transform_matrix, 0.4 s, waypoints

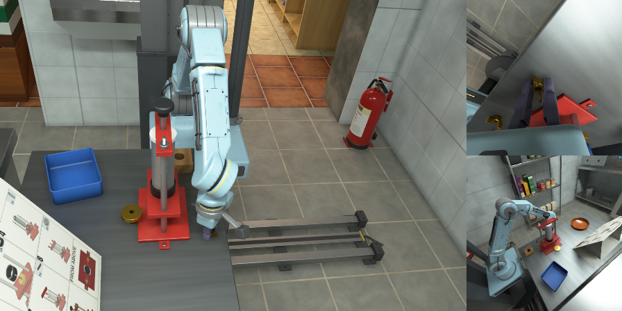R 563 23 18, 0 0 -100, 82 -57 0, 16. Camera 1186 -103 804, -74 19 -65, 16 98 11
matrix: 0.574 0.819 -0.002 0.563 0.819 -0.574 0.002 0.023 0.001 -0.003 -1.000 0.018; gripper: 0.016

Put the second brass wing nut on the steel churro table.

matrix: 0.573 0.820 -0.002 0.563 0.820 -0.573 0.003 0.023 0.001 -0.003 -1.000 0.012; gripper: 0.000
